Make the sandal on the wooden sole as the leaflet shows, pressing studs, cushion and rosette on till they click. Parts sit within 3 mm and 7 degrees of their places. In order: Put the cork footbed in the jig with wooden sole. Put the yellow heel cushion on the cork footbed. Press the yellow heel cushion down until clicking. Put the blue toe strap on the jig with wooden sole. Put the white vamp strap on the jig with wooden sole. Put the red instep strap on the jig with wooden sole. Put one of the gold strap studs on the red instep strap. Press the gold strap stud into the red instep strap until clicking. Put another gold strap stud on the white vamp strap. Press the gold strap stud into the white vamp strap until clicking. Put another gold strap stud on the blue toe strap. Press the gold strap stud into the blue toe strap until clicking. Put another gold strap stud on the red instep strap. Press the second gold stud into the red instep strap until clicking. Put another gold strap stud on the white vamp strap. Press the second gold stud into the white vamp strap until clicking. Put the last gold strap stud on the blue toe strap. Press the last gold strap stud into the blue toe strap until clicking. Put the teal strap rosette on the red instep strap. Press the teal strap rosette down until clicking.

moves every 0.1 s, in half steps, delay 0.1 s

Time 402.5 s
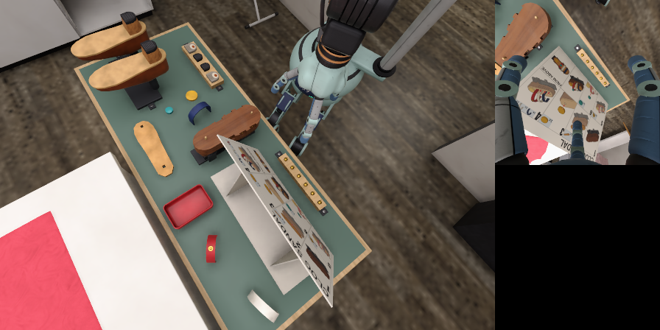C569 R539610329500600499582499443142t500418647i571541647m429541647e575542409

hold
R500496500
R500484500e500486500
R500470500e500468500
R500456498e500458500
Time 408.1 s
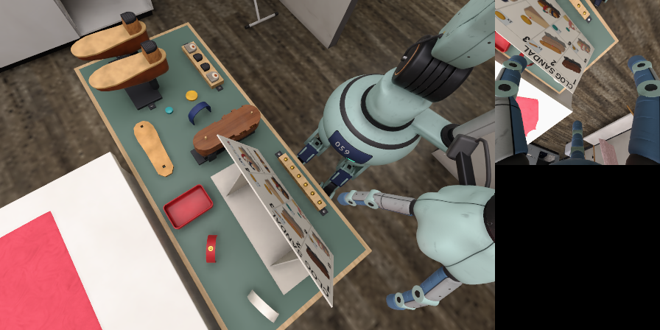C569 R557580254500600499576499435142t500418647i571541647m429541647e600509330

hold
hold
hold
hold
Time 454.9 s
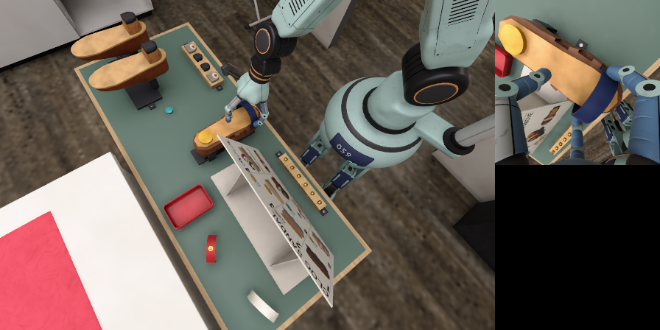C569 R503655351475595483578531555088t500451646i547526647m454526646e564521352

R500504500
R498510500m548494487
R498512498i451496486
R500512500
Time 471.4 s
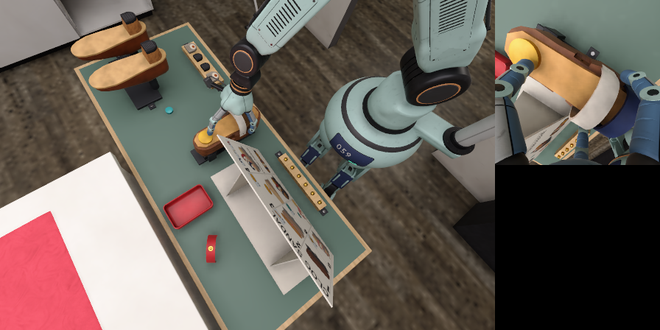C569 R494658345482597487579522557126t500427647i553545647m446544647e556526348

Ri508494500m493494500
Ri507493500m494494500
hold
hold
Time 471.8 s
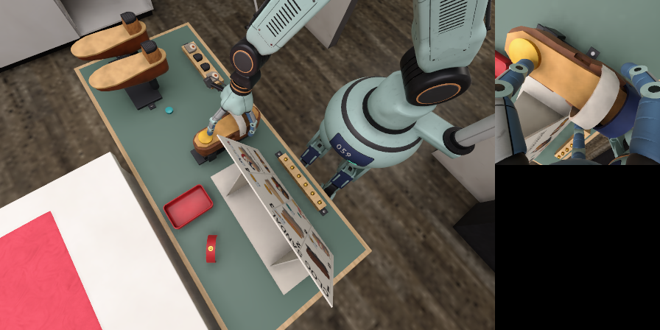C569 R494658345482597487579522557129t500427647i561537647m438537647e556526348

R500474500
R500448500500498500500
R498438500500496500500
R493444495500490498500t500507500i496498500m504498500
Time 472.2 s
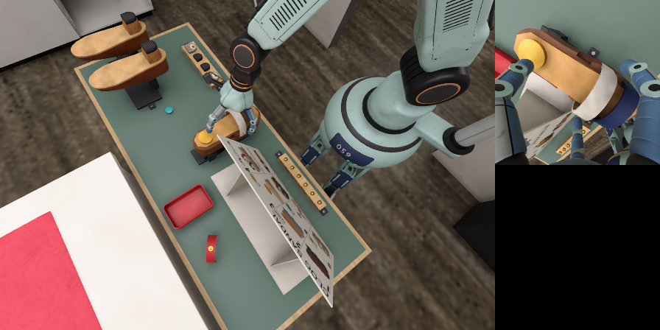C569 R494651345482597487578523558129t500427647i562536647m437536647e562522348

R477458479500470498500t500513500i491494500m509495500
R460476461500448498500i491495500m509495500
R445490447499428496500t500507500i492495500m509495500
R435496434499412496500t500504500i497498500m503498500
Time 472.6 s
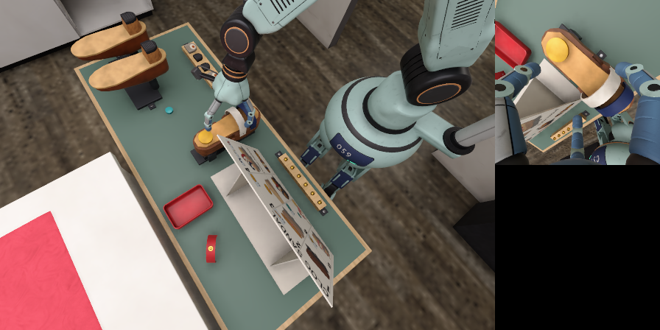C569 R488643339488598482558521578108t500439647i554531647m445532647e559524346

R440502429497408496500i497499500m503498500
R454504425497410496500t500503501i487493500m512493500
R471506419496408497500t500499500i499499500m502499500
R487508415494408497500t500510499i486492499m514492499
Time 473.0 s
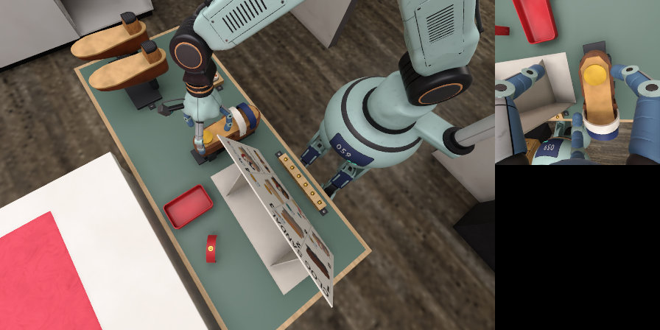C569 R477643322505598479495521598094t500442648i546527647m454527647e546536339

R502512411494410497500t500500499i505503499m495503499
R514514405492410497500
R520514405491412495500
R523514400491418495500i504502500
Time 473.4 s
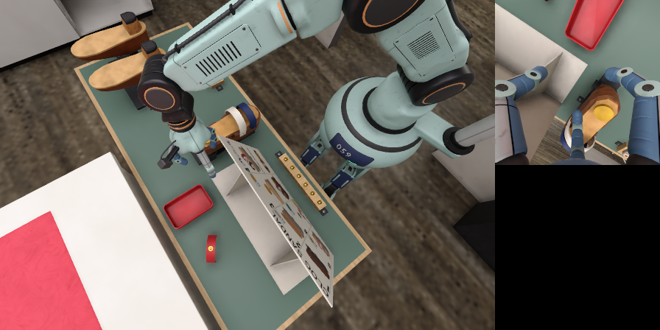C569 R479646302521596484435526571096t500443647i548528646m452528646e540546328

R524516396494428497500t500499500
R526516392494438497500
R527516387496450497500
R527518387496462497500
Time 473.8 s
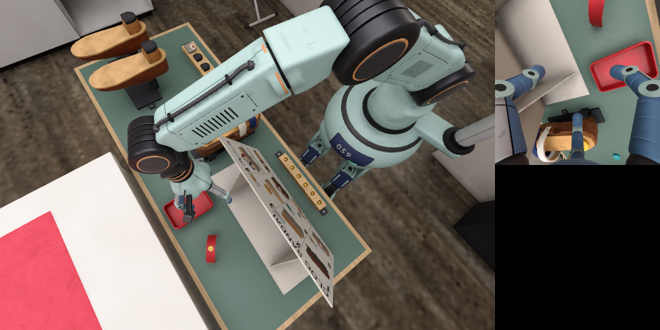C569 R485649279530595494409531527100t500442647i550529647m450529646e539557314

R526520392496468497500
R524522404496474497500
R516530437498484498500
R506536471498494498500
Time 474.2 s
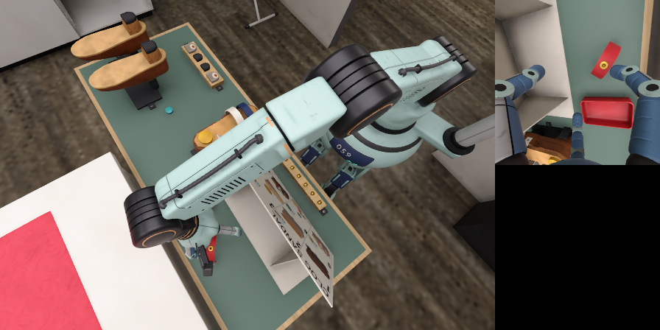C569 R490654257534594499406534505100t500442647i550529647m450529646e540570302

R501522494
R500508500
hold
hold
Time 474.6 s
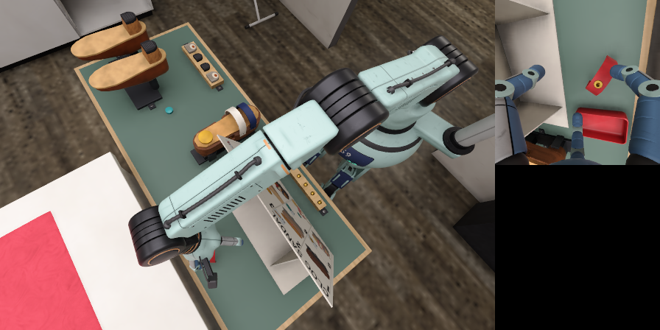C569 R491658255534594499406534503100t500442647i550529647m450529646e539573301

R500518484500496500500
R502538469500492500500
R503556475500494500500
R500564488
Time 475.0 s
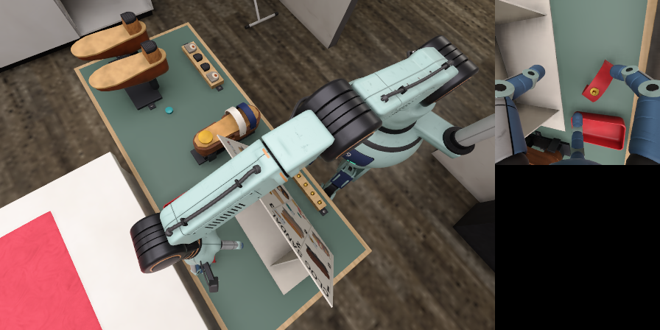C569 R491663251534594500406534500100t500442647i550529647m450529646e538582298

R500560498
R500548500
R498528500
hold
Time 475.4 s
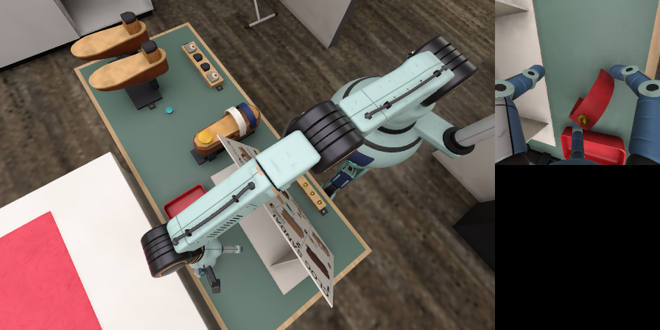C569 R491675251534594500406534500100t500442647i550529647m450529646e538589298

hold
hold
Rt500513500i489494500m511494500
hold
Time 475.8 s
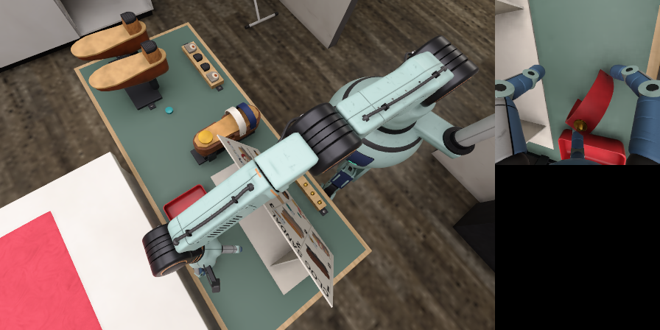C569 R491676251534594500406534500100t500442647i550529647m450529646e538589298

Ri490494500m510494500
Ri501501500m500501500
Rt500502500i493498500m507497500
Rt500514497i477489495m523488496
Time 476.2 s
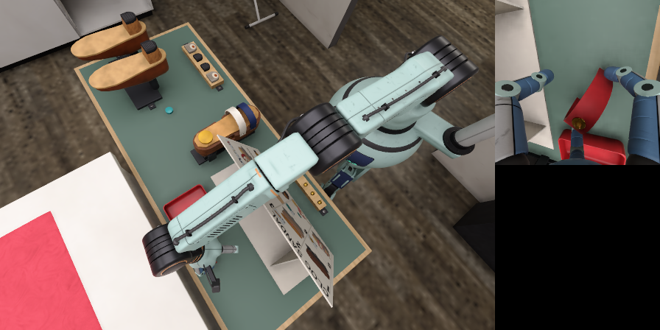C569 R491676251534594500406534500083t500455647i545524647m455525646e538589298

Rt500528492i461479486m539478487
Rt500532487i453475478m547476478
R500498500t500487503i495505501m504503501
R500496500i495513502m504511502
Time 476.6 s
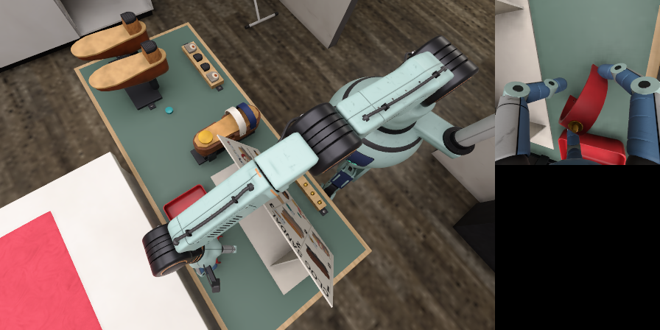C569 R491676251534594500406534500053t500484638i543509645m457508645e538589298

R500482502i494516502m505514502
R499462506500502500500i493508500m507508500
R493448523496514501500i492503499m509505499
R484446548494532497500i491501499m511504499
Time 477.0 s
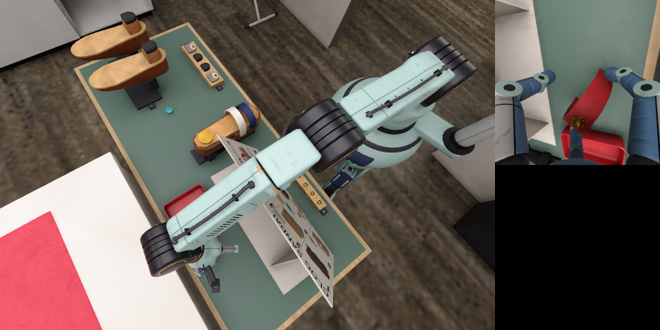C569 R491670252534594499406534502081t500456647i544526647m455523647e538580300

R476446576489550495500i490499499m512502499
R469448599485564494500i488497499m512500499
R466448611485572494500i487496499m513498499
R466450611487576494500i486495499m514497499
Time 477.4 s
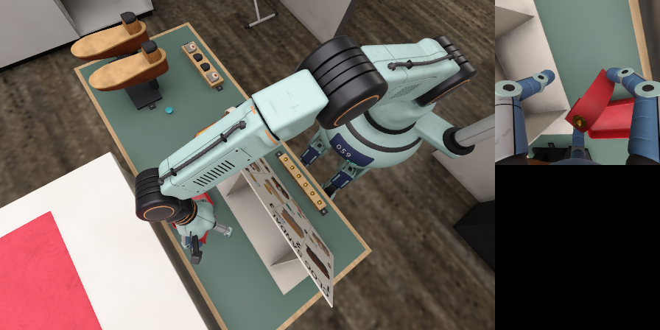C569 R485658269532592476415539536082t500456647i544527647m457527647e536559317

R466450611487580494500i485495498m515496498
R468450609489580493500i484495498m515495498
R468450609491580491500i483495498m516495498
R468450609491582491500i482495498m517494498
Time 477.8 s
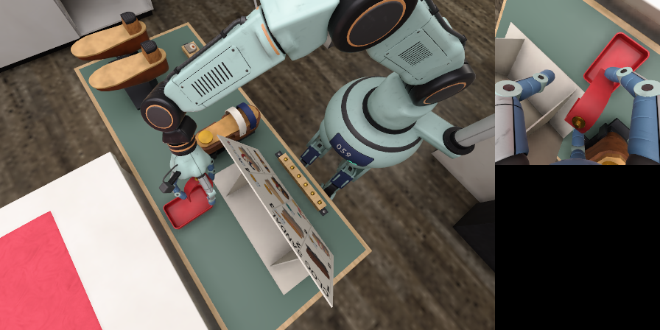C569 R477647293514587453452548574081t500456647i544524647m457526647e541543336

R478458606493584491500i481495498m518494498
R494470604494586489500i480495497m519494497
R515486599496586488500i480495497m520495497
R537504594498586488500i479495497m522495497
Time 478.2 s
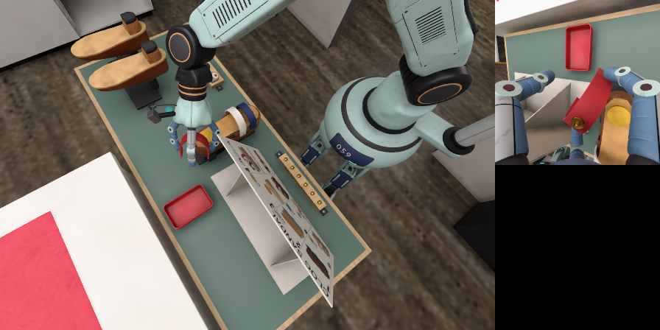C569 R473639317487584447510554583079t500456647i543523647m456523647e551530348

R556518589498588488500i478495496m522495496
R568528586500586486500i477496496m523495496
R559536567500568488500i476496496m524495496
R535540538501538494500i475496496m525495496
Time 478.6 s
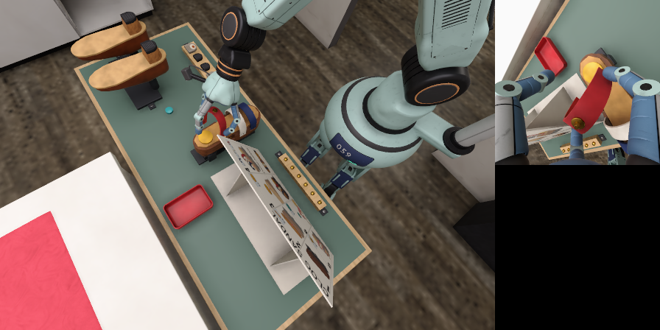C569 R484643337464585462563552557079t500456647i543522647m457523647e562522351

R514534516501516496500i474496495m526495495
R503516504m527495495
Ri473496495
Ri472496494m528495494
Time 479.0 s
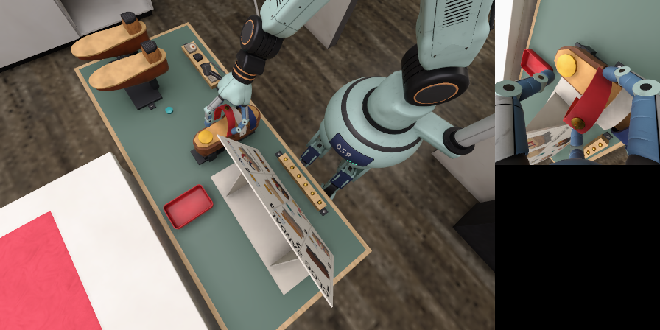C569 R488648341462586467571550549078t500456647i543522647m457523647e560523352

Ri471496494m529494494
R500500500500500500500i470495494m530494494
R500502500i470495493m531494493
R500504500i469495493
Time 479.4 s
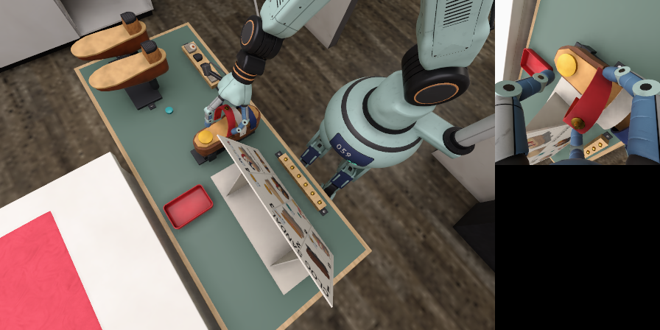C569 R488648341462586467571550549078t500456647i543522647m457523647e560523352

R500508502502502500500i468495493m532494493
R500510502504502499500i467495492m533494492
R500510502i466495492m534494492
R500510502
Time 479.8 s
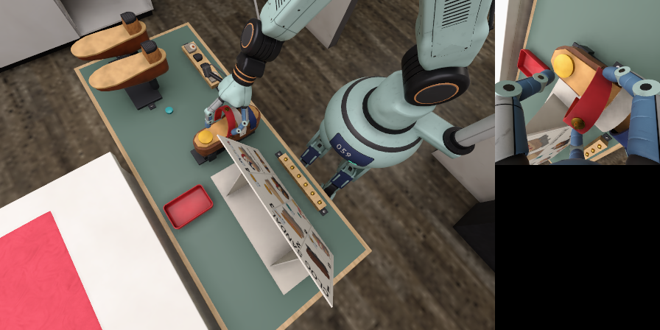C569 R488650341462587468572549550078t500456647i543522647m457523647e559523351

R500510502i465495491m535494491
R502506498i464495491m536494491
R503502496502502502500i463495490m537494490
R503502494505502505500m537493490
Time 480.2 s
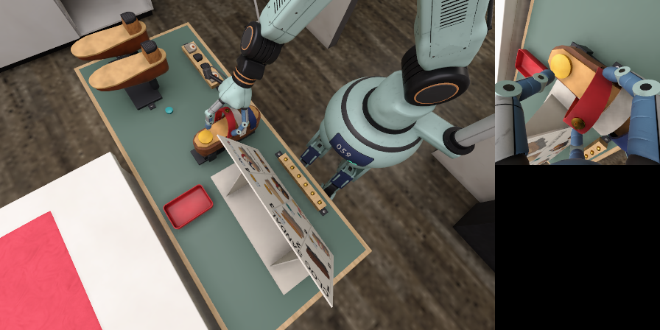C569 R488652341462587469572549550078t500456647i543522647m457523647e559524351

R503504496507502505500i462495490m538493490
R504502501506500503500i461495489m539493489
R506502503504500499500
R502504500503500494500i460495488m540493488
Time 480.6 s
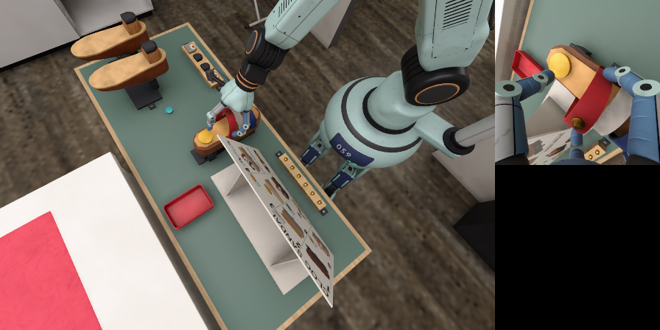C569 R489652341460587473571548551078t500456647i543523647m457523647e560523350

R496506497508500487500i459494488m541493488
R491510495514500482500
R491512493513502480500i458494487m542493487
R494508497510502487500i457494487m543493487
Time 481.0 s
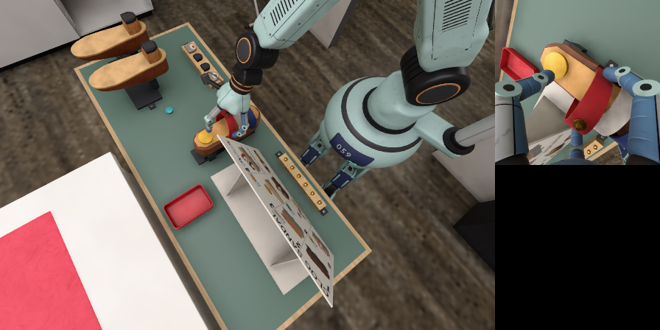C569 R488654340470593480576536554078t500456647i543523647m457523647e557525347

R498504500i457494486m543493486
Ri456494486m544493486
hold
Ri455494486m545493486
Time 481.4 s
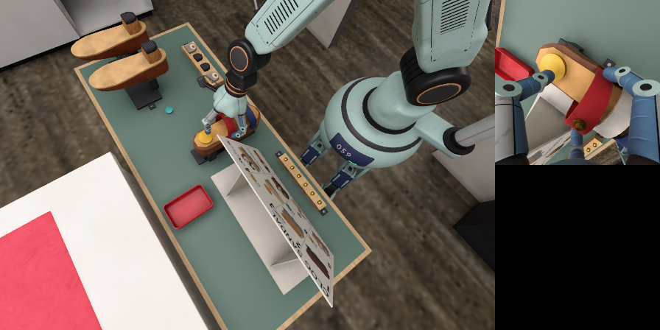C569 R487655340472594482577533555078t500456647i543523647m457523647e557525347

Ri455494485m545493485
R498504500i454494485
R498510498m546493485
R498514498i454494485
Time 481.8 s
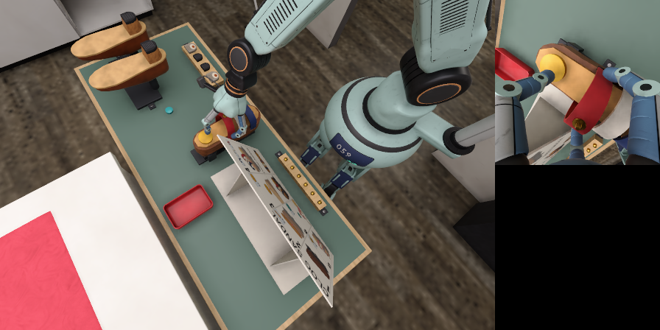C569 R487656340472594482577533555078t500456647i542523647m457523647e556526347

R500514500t500492500i459498488m541497488
Rt500480500i468505494m531504494
R500502500t500480500i472507496m528507496
Ri474509497m525509498
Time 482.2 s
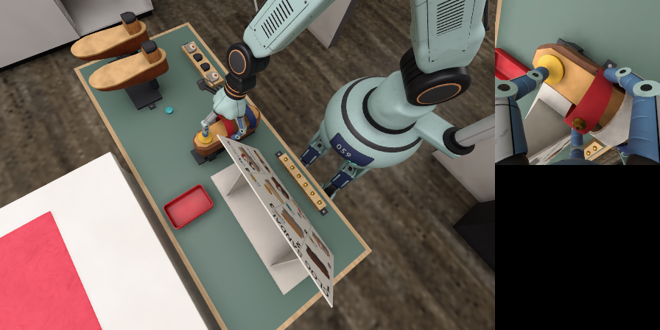C569 R487657340472594482577533555092t500439647i543526647m457525647e555527347

Ri477508497m523509498
Ri479508498m521508499
Ri482508498m518508499
Ri485509499m516508499
Ri487510499m514508499
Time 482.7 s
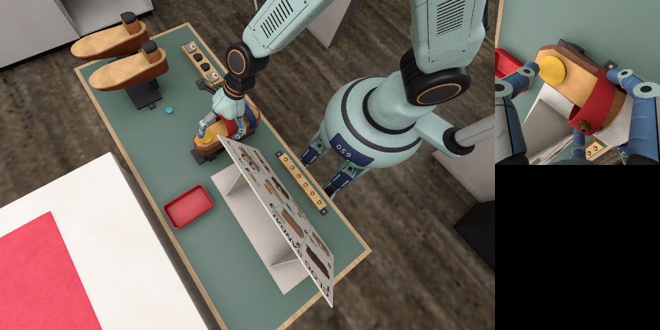C569 R487657339472594482577533555098t500435647i543530648m456531648e555527347

Ri489510498m512509498
Ri492507498m510509498
Ri495507498m508509498
Ri497506499m505509499
Ri499506499m503508499
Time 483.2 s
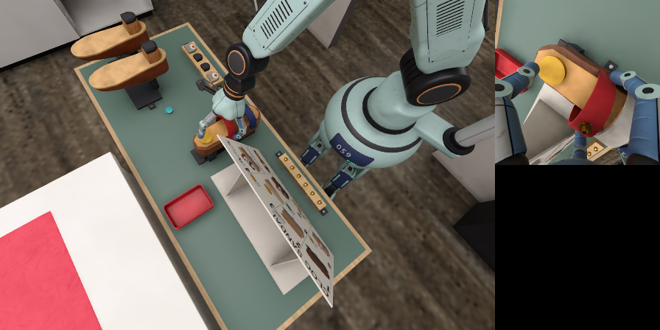C569 R487658339472594482577533555103t500435647i544535647m456534648e555527346

Ri501505499m501508499
Ri502504500m499507499
Ri504504500m498505499
Ri504503500m497503499
